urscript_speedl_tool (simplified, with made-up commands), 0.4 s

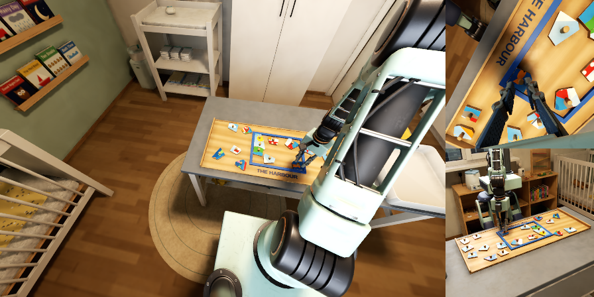R 377 669 375, 0 100 0, -63 0 78, 24. Base. Camera 727, 0 83 56, 100 0 0

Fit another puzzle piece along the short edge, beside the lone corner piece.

speedl(in_tool([-0.067, -0.164, -0.030, 0.00, -0.01, 0.72]), a=5)
rq_move(210)
set_base([0.000, 0.000, 0.000])
